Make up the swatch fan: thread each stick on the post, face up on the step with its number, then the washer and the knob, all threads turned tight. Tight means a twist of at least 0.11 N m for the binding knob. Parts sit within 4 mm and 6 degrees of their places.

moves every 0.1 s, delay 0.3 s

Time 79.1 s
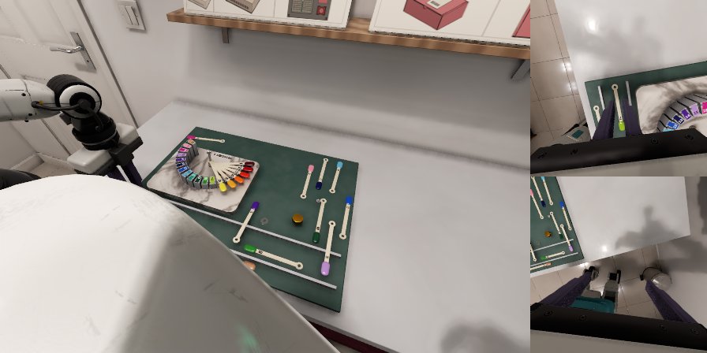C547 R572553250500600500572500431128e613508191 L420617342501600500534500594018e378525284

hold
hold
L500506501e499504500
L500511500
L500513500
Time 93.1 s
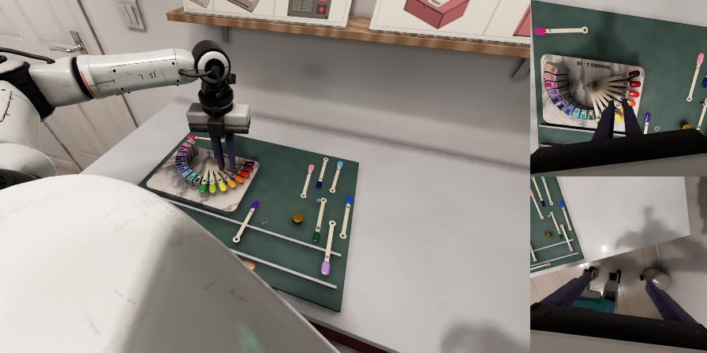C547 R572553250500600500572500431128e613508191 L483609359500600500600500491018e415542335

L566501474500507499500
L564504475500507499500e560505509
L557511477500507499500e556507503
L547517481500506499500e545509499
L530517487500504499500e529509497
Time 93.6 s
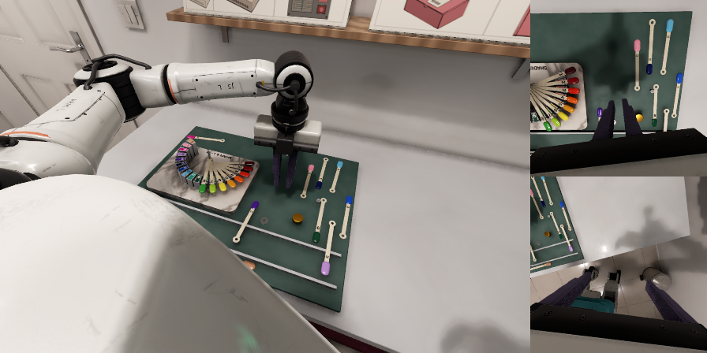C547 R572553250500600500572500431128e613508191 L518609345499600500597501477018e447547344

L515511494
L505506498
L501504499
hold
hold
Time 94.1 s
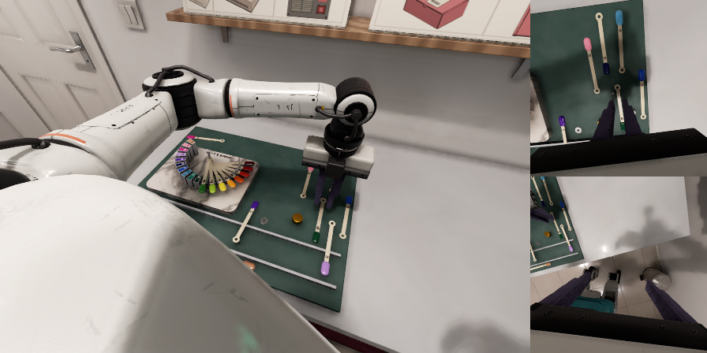C547 R572553250500600500573500431128e613508191 L536616337499600500595501469018e462551343

hold
L500506501
L500511501
L500513501
L500512501
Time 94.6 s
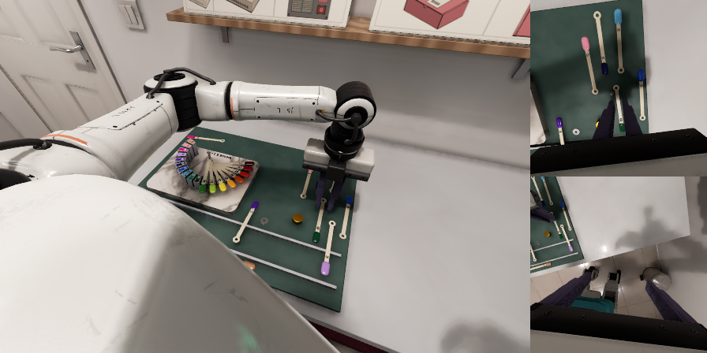C547 R572553250500600500572500431128e613508191 L537618337500600500595500469018e462552343

L500509500
L500505500
L500502500
hold
L500501500500500500482
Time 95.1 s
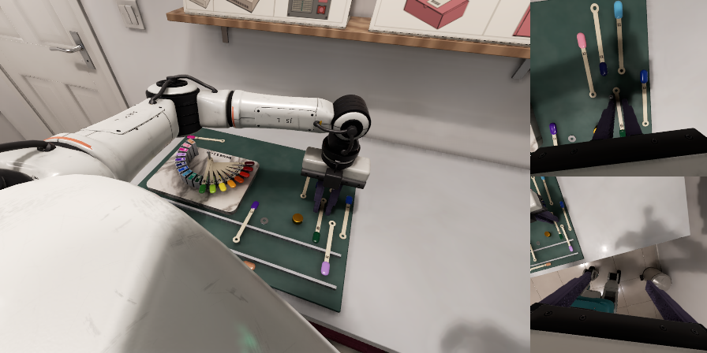C547 R572553250500600500572500431128e613508191 L537623338500600500595500469018e462554343

hold
hold
hold
hold
hold
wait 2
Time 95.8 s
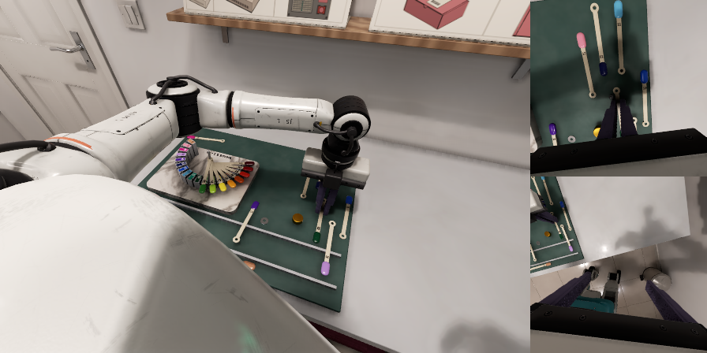C547 R572553250500600500572500431128e613508191 L537623338500600500595500469008e462554343

L500496500
L500489500
L498474501
L494462502
L482459507
L467464513
L452477519499498501500
L441490523
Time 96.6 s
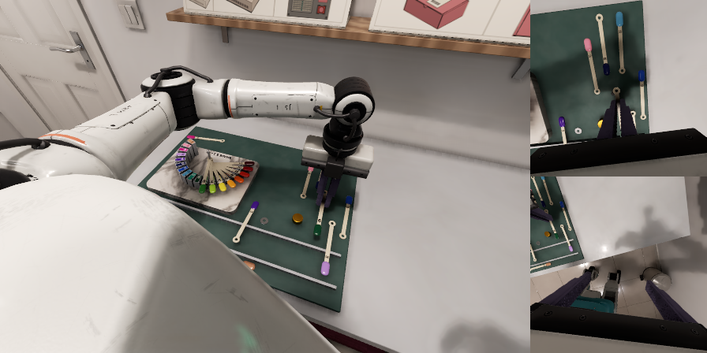C547 R572553250500600500572500431128e613508191 L534611338500600500595500469008e458548344

L436498525500498500500
L435500525500498500500
L434500525500498501500
L434500526500498501500
L434501526500498501500
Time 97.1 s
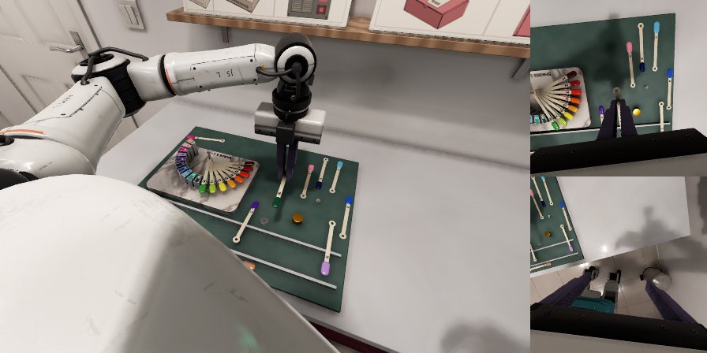C547 R572553250500600500572500431128e613508191 L505602350501600500596499472008e427543340

L437500525500498501500
L444500521
L454500518500499500500
L471500512500499500500
L486500506500499501500
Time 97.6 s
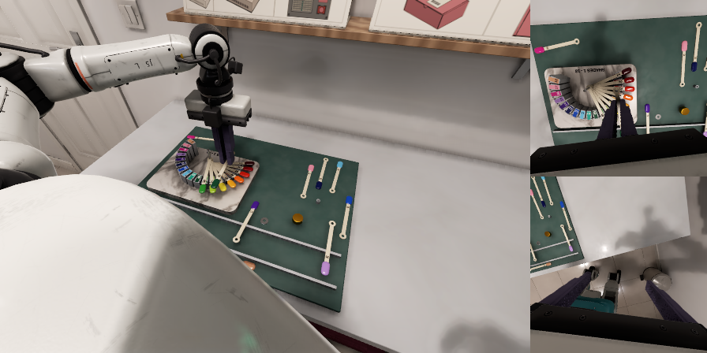C547 R572553250500600500572500431128e613508191 L470602364500600500597500476008e403537327

L495501502
L499502501
L500502500
hold
hold
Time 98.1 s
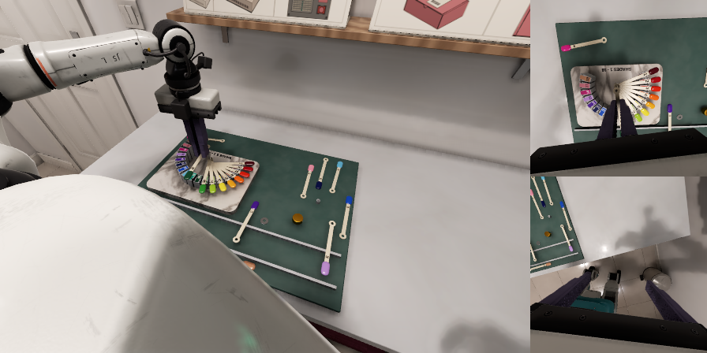C547 R572553250500600500572500431128e613508191 L459602368500600500597500477008e399536323

hold
L501501500
L501502500
L500504500
L500506500
L500513500
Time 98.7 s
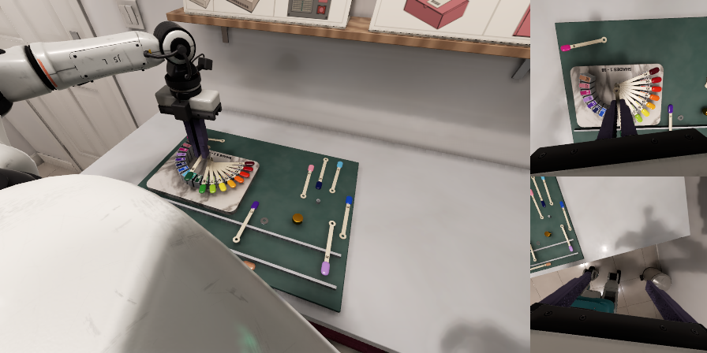C547 R572553250500600500572500431128e613508191 L459603368500600500597500477008e399536323

L500520500
L500520500
L500515500500500500510
L500508500501500500506
hold
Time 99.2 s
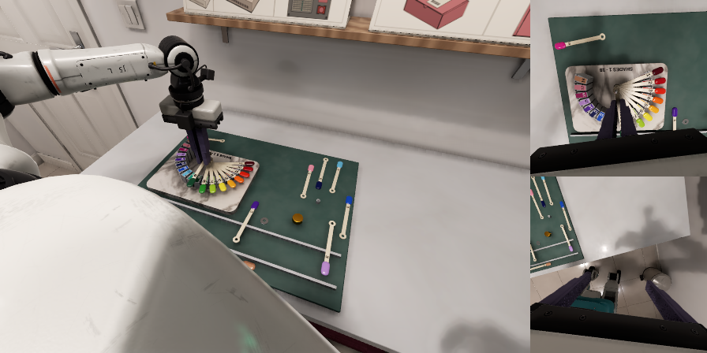C547 R572553250500600500572500431128e613508191 L459611368499600499597500477008e399536324

hold
hold
hold
hold
hold
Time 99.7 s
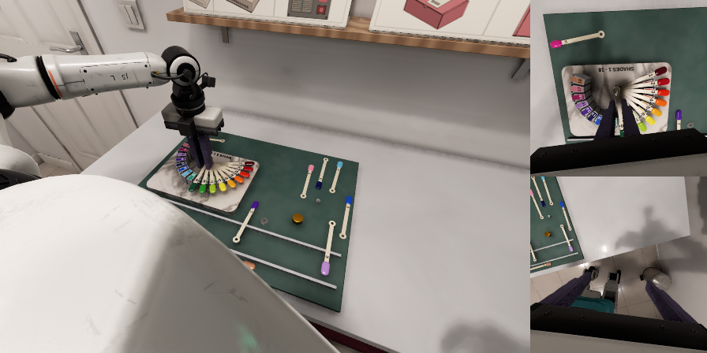C547 R572553250500600500572500431128e613508191 L459613368499600500597501477014e399537323

L499494499500499500500
L497488496500496500500
L488483485500486499500
L478481473500474499500e476491474
L468487459500461500500
L461497449499451500500
L456507445499447500500
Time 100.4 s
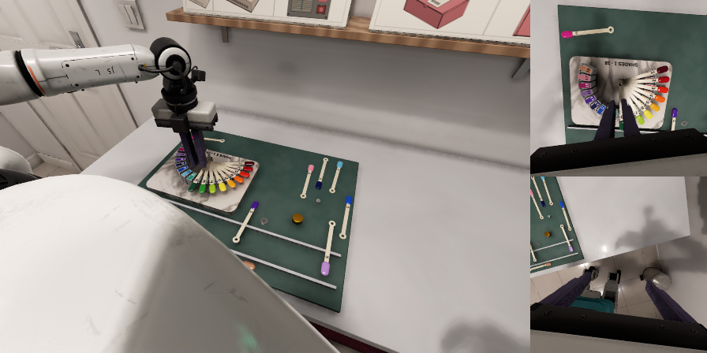C547 R572553250500600500572500431128e613508191 L454606361500600501600500498014e393533317

L456513445499447500500e474482432
L460520448499450500500e482486435
L466524455499456500500e491487446
L476519469499470500500e497490464
L487511484499484500500e499496482
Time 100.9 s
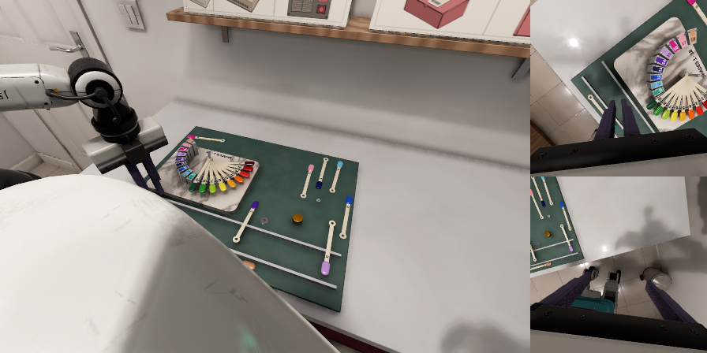C547 R572553250500600500572500431128e613508191 L432610333500600501560499580014e378524283

L495506494499494500500
L498503499
hold
L500501500
hold
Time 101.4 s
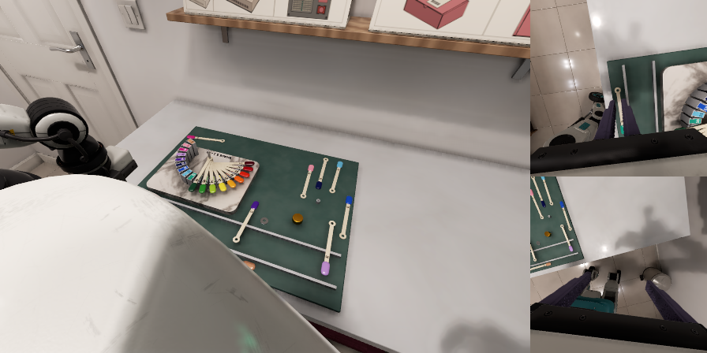C547 R572553250500600500572500431128e613508191 L424617324501600500533500594014e377522272

hold
hold
L499501497496500502504
L498503494493499503500
L499506495493499502500
L499508497495500502500
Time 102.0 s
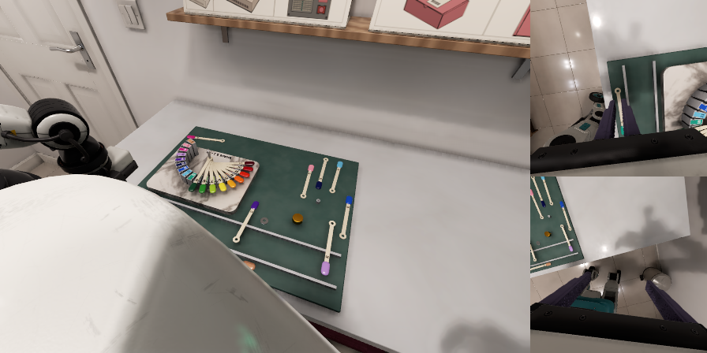C547 R572553250500600500572500431128e613508191 L424617324500600499533501594014e377521274

L500509499
L500509500
L500507500
L500504500
hold
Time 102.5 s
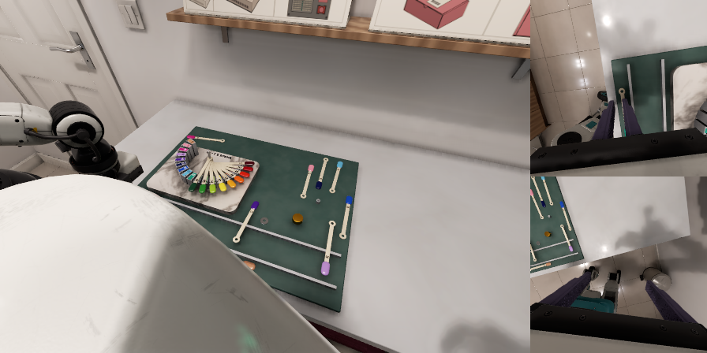C547 R572553250500600500572500431128e613508191 L424621322496599490532511594018e378522281

L500501500
L500501498
L499501496
L498501495
L498501494
L498501496499500500500
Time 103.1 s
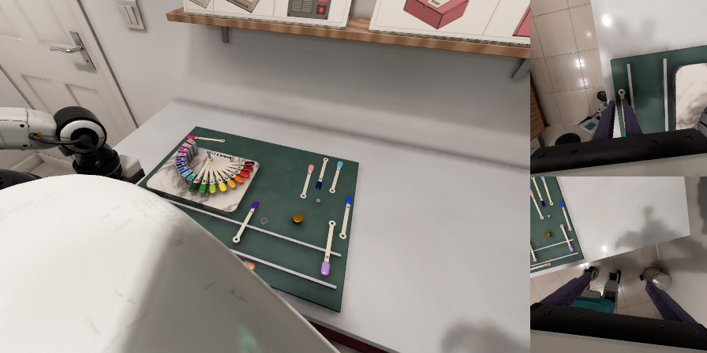C547 R572553250500600500572500431128e613508191 L424622322496599491532510594018e378522281

L499501498
L500497499501500499500
L500494500504500499500
L502493505506500498500
L504495510506500498500e498503490
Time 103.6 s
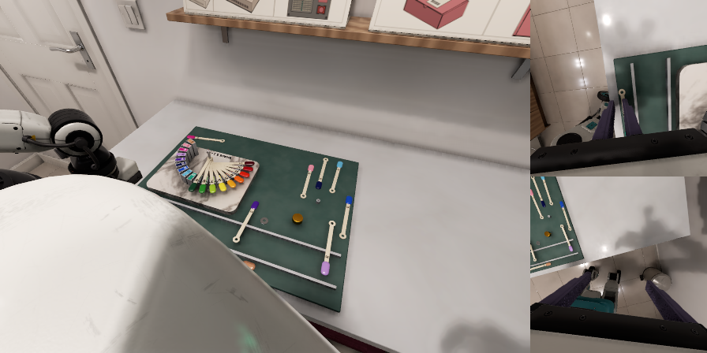C547 R572553250500600500572500431128e613508191 L423622320497600491532510594018e378521278

L503498508504500499500
L501501503502500499500
hold
hold
hold
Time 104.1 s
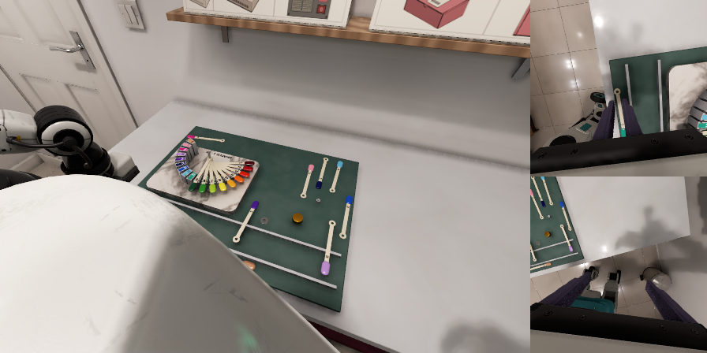C547 R572553250500600500572500431128e613508191 L424619323500600499533501595018e377521274

L500504500
L499507499500499500500
L499508499
L500507500
hold
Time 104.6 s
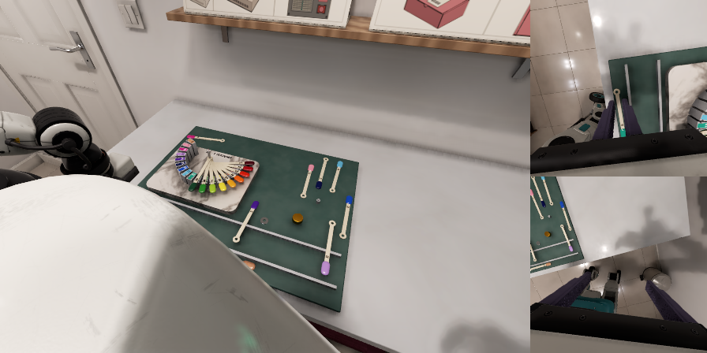C547 R572553250500600500572500431128e613508191 L424621323500600500532500595018e377521274

L500501500
L500501500500500500482
hold
hold
hold
hold
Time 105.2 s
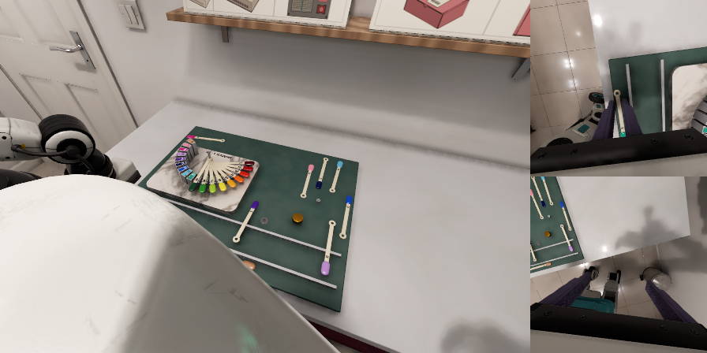C547 R572553250500600500572500431128e613508191 L424623323500600500532500595017e377522275

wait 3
L500496500
L500489500
L501475501500501500500
L503463503500504500500e500497488
L508460512500513500500e500501501
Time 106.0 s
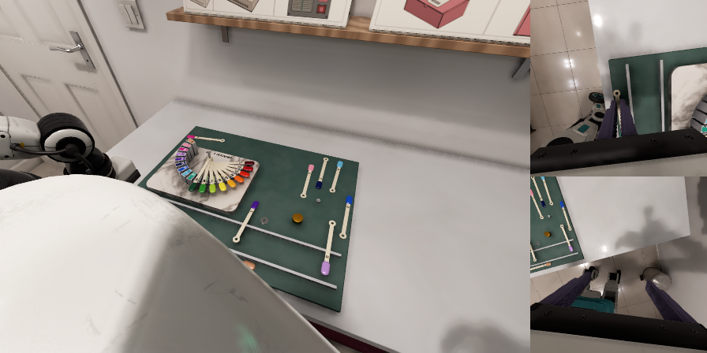C547 R572553250500600500572500431128e613508191 L424621323500600500532500595008e378521274

L515464523500523500500e501503521
L525477535499536500500e504509546
L532490545500546500500e510514562
L536497551500552500500e517518568
L537499552501554500500e523519564
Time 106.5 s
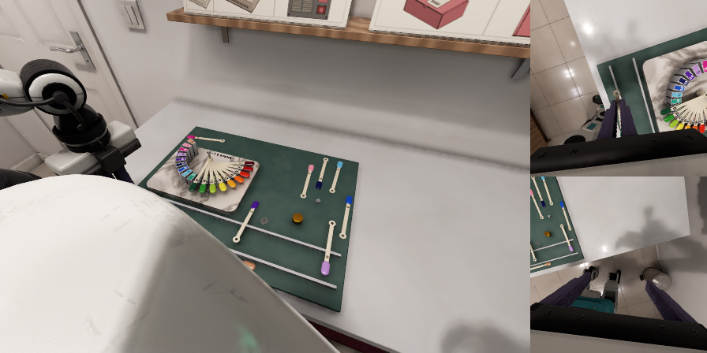C546 R572553250500600500572500431128e613508191 L431603332500600500562500578008e378522281

L537500551501553500500e527519557
L535500549501551500500e530518550
L530500542501544499500
L524500534501535499500
L514500521501522500500
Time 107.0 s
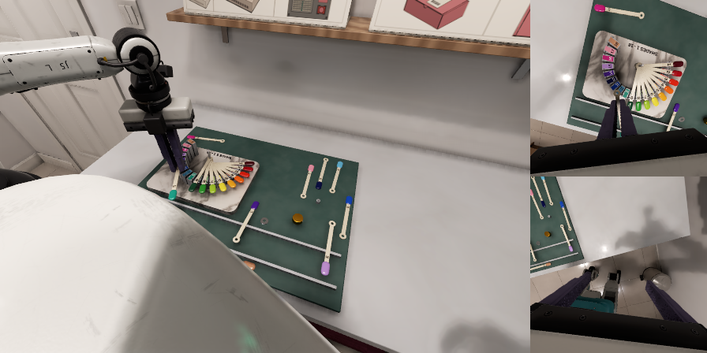C547 R572553250500600500572500431128e613508191 L450602360499600499600500492008e392532314

L507500510501511500500
L502501504
L500502501501501500500
hold
L500501500
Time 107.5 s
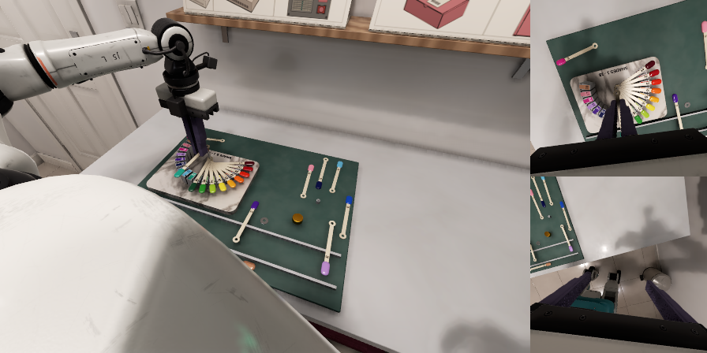C547 R572553250500600500572500431128e613508191 L458602370500600500590500456008e399536323

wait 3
L500501500
L500502500
L500504500
L500506499
L500513499
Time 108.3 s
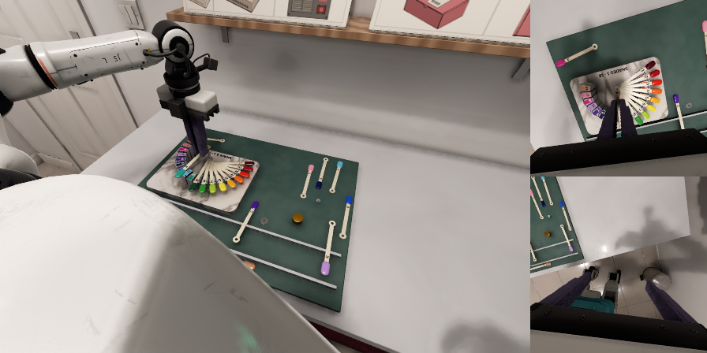C547 R572553250500600500572500431128e613508191 L458603370500600500590500456008e399536323

L500518500
L500518500
L500514500500500500510
L500507500
hold
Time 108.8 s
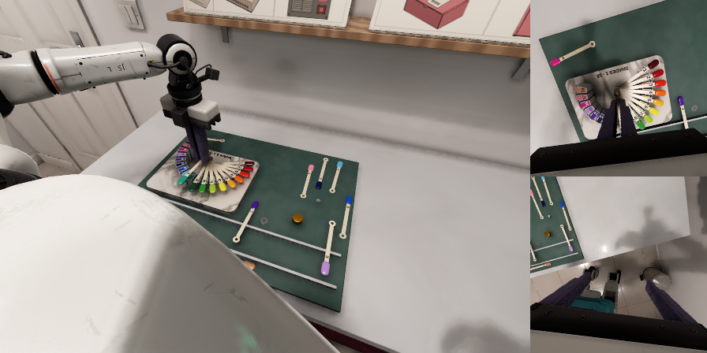C547 R572553250500600500572500431128e613508191 L458610370500600500590500456008e399536323

hold
hold
hold
L500494500
L500488500
L501479500500502500500
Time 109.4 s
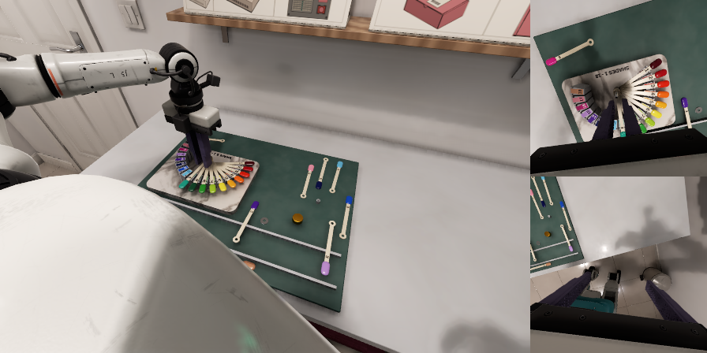C547 R572553250500600500572500431128e613508191 L458612370500600500590500456018e399537324

L505474500500505500500
L517480499500515500500
L529491497500528500500
L542498497500540500500
L551499496500549500500
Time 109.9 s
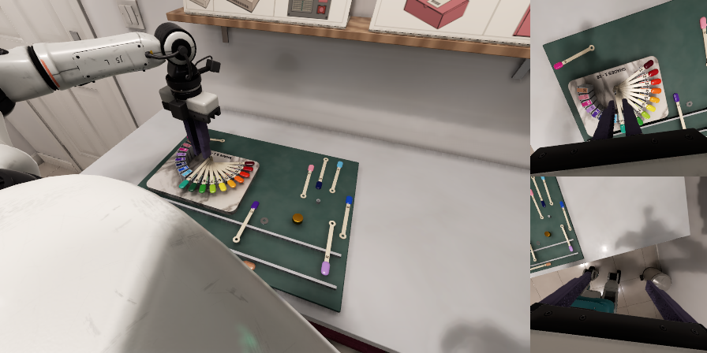C547 R572553250500600500572500431128e613508191 L461602370500600500584500446018e401537325

L555500495500553500500e540509526
L556500495500554500500e542508523
L556500495500554500500e546508521
L556501494500554500500
L556500495500554500500
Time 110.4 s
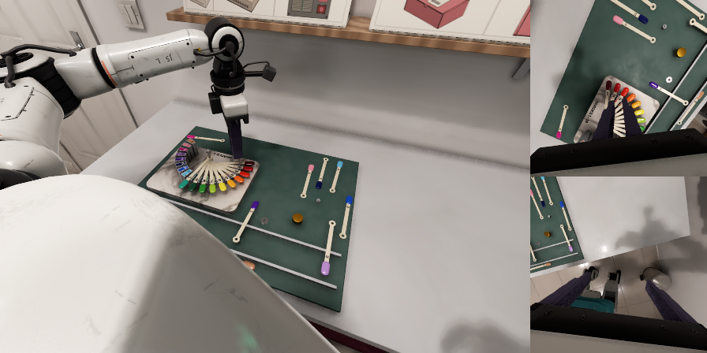C547 R572553250500600500572500431128e613508191 L488601367500600500510500400018e420542337

L556500495500554499500
L556502495500554499500
L556506495501554499500
L556514495501554499500
L554523495501553500500
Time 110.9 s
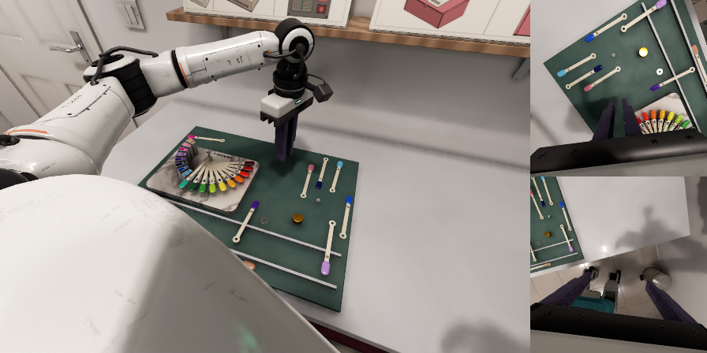C547 R572553250500600500572500431128e613508191 L519602364500600499420499440018e448545345

L549528496500548500500
L540527497500540499500
L525520498501526499500
L512512499501513499500
L505506500
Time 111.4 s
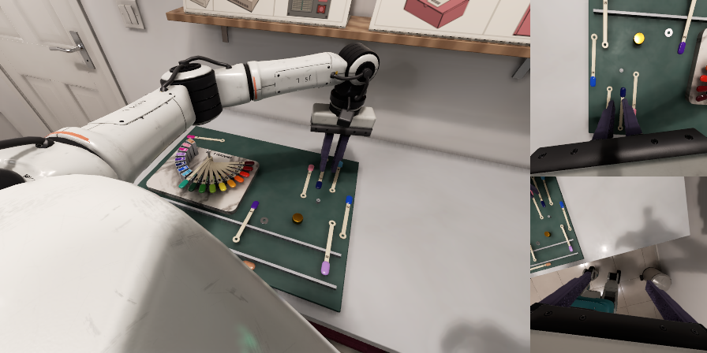C547 R572553250500600500572500431128e613508191 L546613362499600499404500527018e474548341

hold
L500501501
L500501501500500500500
hold
hold
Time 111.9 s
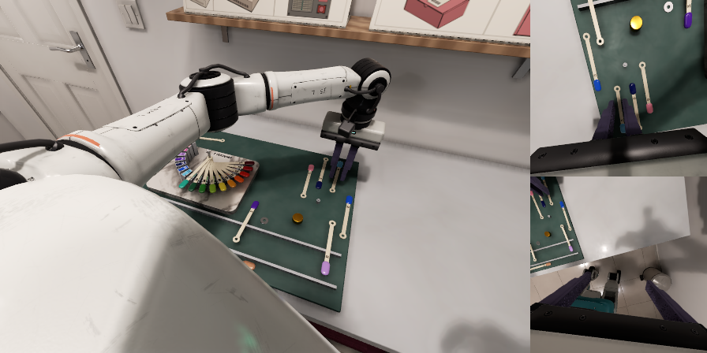C547 R572553250500600500572500431128e613508191 L550616361500600500408500538018e478549340

hold
L499505500
L499511501
L500514501
L500513500
L500509499
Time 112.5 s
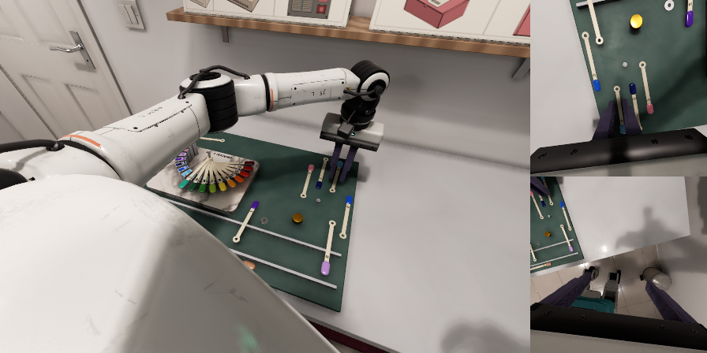C547 R572553250500600500572500431128e613508191 L550619362500600500408500538018e478550340

L500504500
L500502500
hold
hold
L500500500500501500482
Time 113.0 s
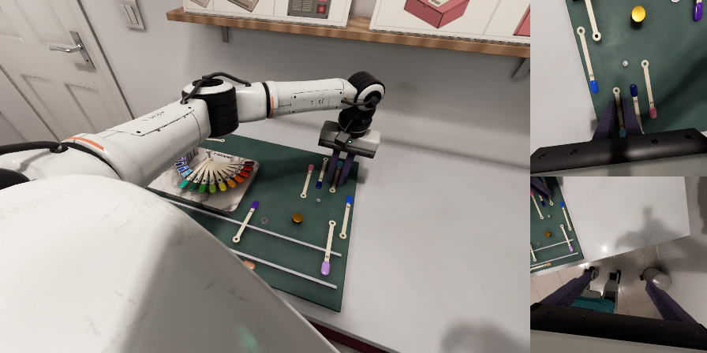C547 R572553250500600500572500431128e613508191 L550623362500600500408500538018e478552340

hold
hold
hold
hold
hold
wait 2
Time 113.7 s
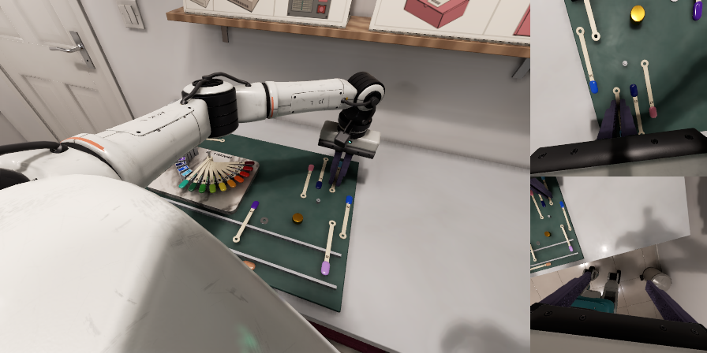C547 R572553250500600500572500431128e613508191 L550623362500600500408500539008e478552340

L500496500
L500489500500499500500
L498474500500497500500
L492462501500493500500
L476459502500480500500
L459464503499465500500
L447477504499454500500
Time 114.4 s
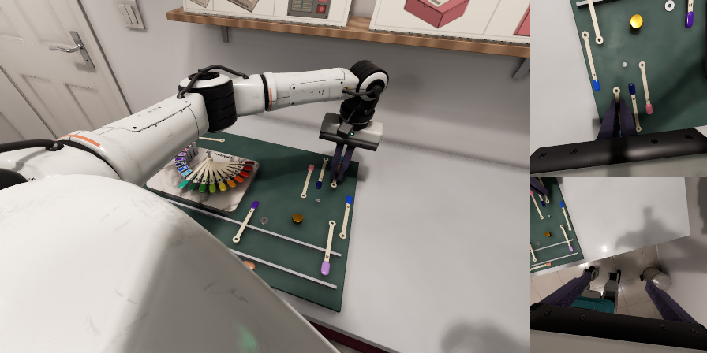C547 R572553250500600500572500431128e613508191 L548613362500600501406500534008e476548341

L440490505499448500500
L437498505499446500500
L437500505499446500500
L438501505499446501500
L438501505499445501500
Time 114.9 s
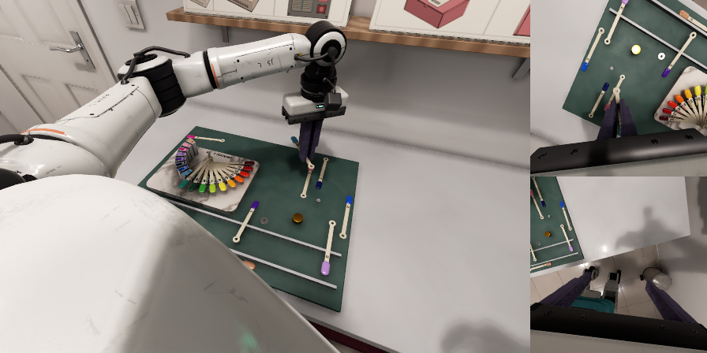C547 R572553250500600500572500431128e613508191 L520602364501600501412501452008e448545345

L438501505499445500500
L438501505499446500500
L438500505499446501500
L439500505500446501500
L442500505500449500500
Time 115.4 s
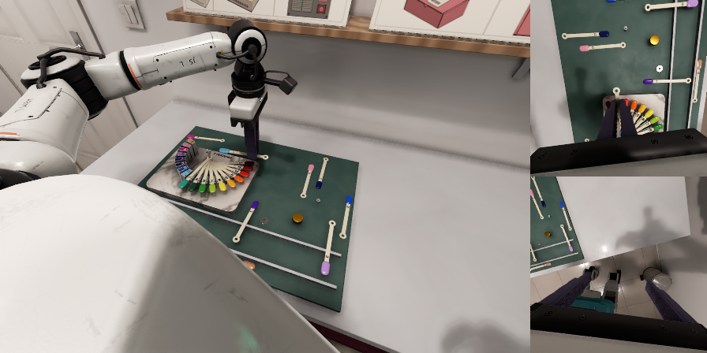C547 R572553250500600500572500431128e613508191 L486602367500600500496500400008e418542336

L448500504500454500500
L464500503500468500500
L481500502500483501500
L493501501500493501500
L498502501
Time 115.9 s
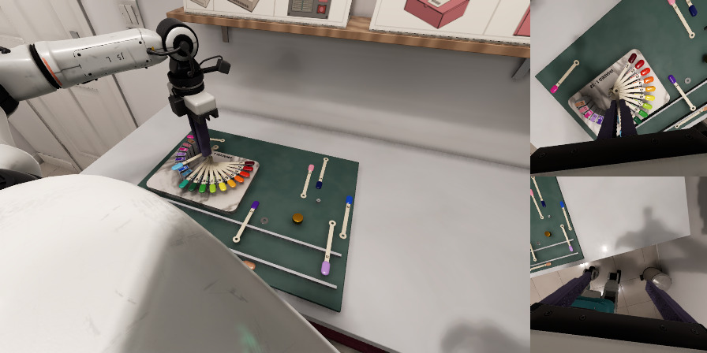C547 R572553250500600500572500431128e613508191 L458602369501600500573500432008e399535323

hold
L500501500
hold
hold
hold
L500501500
